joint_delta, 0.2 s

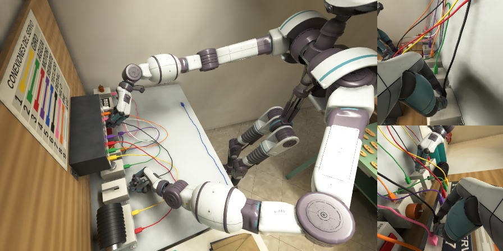R joints 72 5 -54 47 94 -49 -111, 918 162 204, 64 33 -69, -38 92 9, 0, tips 23 45 152, 25 74 154, 9 56 79. L joints 67 61 -90 83 49 6 -35, 780 406 50, 78 18 -60, -29 95 -8, 0, tips 24 -45 152, 24 -75 155, 9 -55 79. Torso joints 554. Base. Camera 647 699 869, -12 -64 -76, -99 2 14

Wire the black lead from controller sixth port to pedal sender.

R507481507460508498472499t501522492i503477491m500500500 L523489468475496516518500t500477491i505526490m500500500 B500500500
